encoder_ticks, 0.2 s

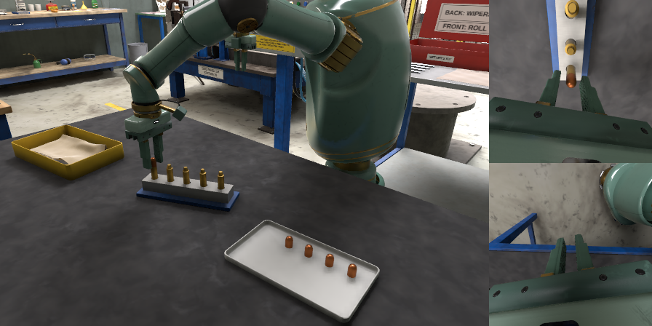R joints 97 59 -69 130 142 -130 49, 420 -239 194, 1 0 -100, -94 35 -1, 16. L joints -40 132 26 92 132 -64 19, 547 396 89, 1 1 -100, 36 93 1, 32. Torso joints 193. Base. Camera 204 1190 486, 13 -89 -44, -99 -14 0
3150,2715,1266,3528,3664,571,2602,16,1589,3547,2347,3095,3554,1315,2269,32,193,0,0,2048

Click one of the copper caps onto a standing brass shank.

3149,2715,1266,3527,3663,571,2601,16,1590,3547,2347,3095,3555,1314,2270,32,193,0,0,2048
